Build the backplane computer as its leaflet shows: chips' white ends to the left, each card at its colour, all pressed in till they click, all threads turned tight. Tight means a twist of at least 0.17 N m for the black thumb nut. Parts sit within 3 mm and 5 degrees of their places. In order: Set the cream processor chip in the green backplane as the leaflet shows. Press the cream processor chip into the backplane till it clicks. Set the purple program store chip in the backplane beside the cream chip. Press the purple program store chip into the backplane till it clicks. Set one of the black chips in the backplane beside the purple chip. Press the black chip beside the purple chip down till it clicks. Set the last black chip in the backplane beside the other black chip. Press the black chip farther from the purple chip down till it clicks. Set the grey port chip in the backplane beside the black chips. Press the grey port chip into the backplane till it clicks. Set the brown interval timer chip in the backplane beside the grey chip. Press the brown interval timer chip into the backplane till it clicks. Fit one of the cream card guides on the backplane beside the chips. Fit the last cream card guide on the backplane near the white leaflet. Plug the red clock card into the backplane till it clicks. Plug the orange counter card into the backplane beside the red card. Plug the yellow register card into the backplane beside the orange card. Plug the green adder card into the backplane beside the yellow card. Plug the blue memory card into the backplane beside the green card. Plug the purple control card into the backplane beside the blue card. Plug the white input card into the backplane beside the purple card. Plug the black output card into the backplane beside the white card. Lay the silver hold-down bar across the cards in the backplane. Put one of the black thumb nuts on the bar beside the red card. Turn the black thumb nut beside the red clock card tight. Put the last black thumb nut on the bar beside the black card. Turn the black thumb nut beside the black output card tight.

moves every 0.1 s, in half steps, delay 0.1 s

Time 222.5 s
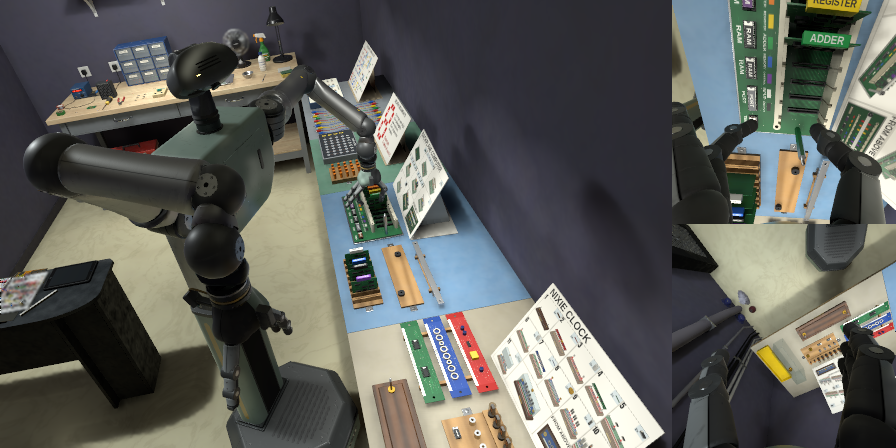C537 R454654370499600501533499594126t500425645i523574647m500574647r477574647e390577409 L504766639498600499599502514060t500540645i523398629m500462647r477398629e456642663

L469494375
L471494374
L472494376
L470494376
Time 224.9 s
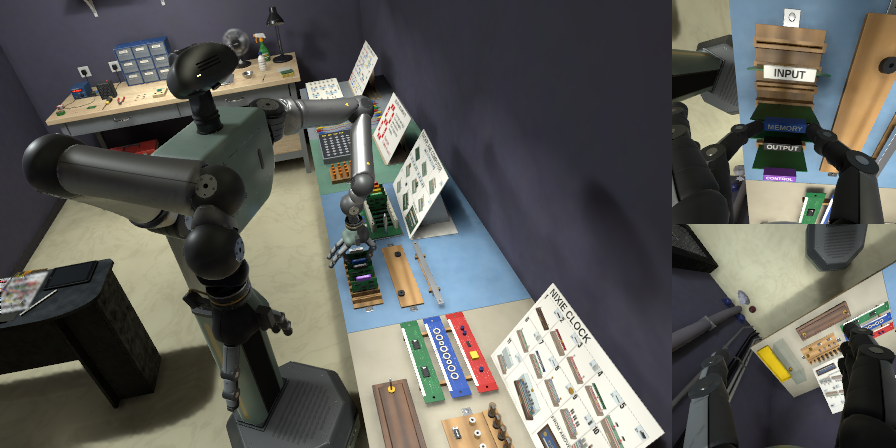C537 R454654370499600501533499594126t500425645i523574647m500574647r477574647e389577409 L489775565498600501599501514047t500534644i523398630m500470646r477400631e503662626

Lt500492499i500501501m500513498r500499500
L496502502t500481495i500502502m500529490r500503503
Lt500473491i500504503m500540483r500506505
L498500501t500476492i500507505m500535485r500506505
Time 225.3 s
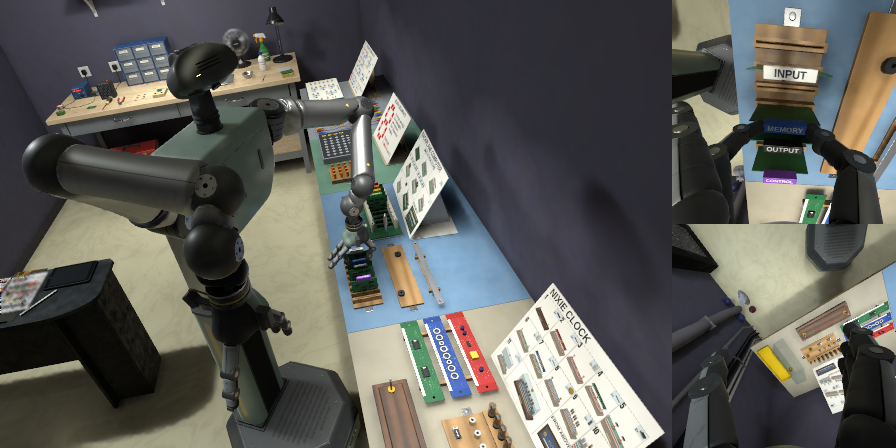C537 R454654370499600501533499594126t500425645i523574647m500574647r477574647e389577409 L489775565498600502599501514044t500533645i523401632m500471646r477399631e503662626

Lt500477493i500507505m500533487r500506505
Lt500479494i500507505m500531489r500506505
L498496501t500481495i500507504m500528490r500507505
L499474503t500482495i500507504m500527491r500507505
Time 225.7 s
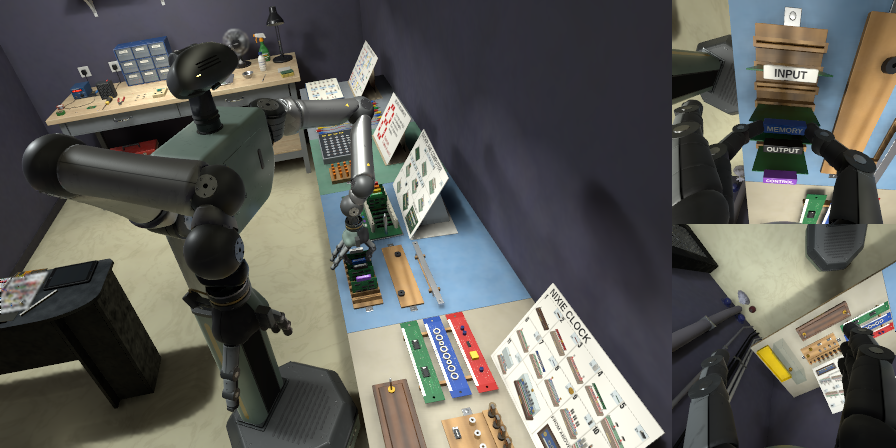C537 R454654370499600501533499594126t500425645i523574647m500574647r477574647e389577409 L489775565498600502599501514044t500532644i523409638m500471646r477406637e503662626

L499452503t500483496i500506504r500504503
L499442503i500507504m500526492r500504502
L498436505r500501501
L503426521i500502501e490454525
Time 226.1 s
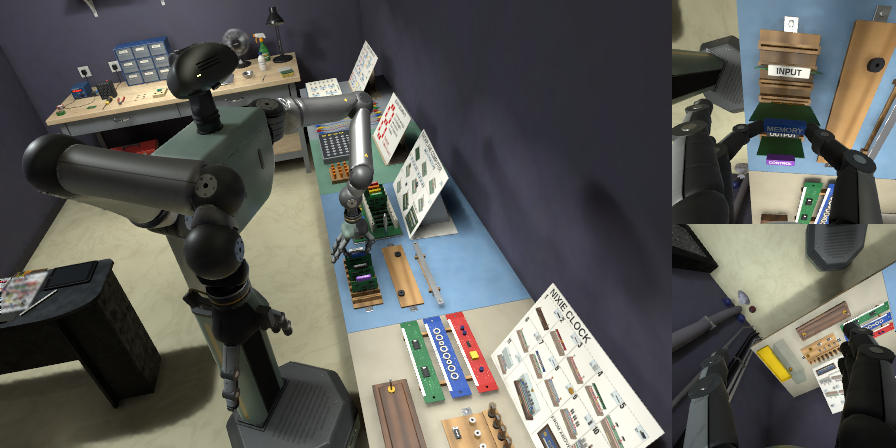C537 R454654370499600501533499594126t500425645i523574647m500574647r477574647e389577409 L489765566498600501599501514044t500533645i523417643m500471646r477413641e503658628

L509422545t500483496i500502500m500525492r500502501
L518434578501500502500t500484496i500501500r500501500
L525454608i500502501
L528468624501500502500i500502501r500502501
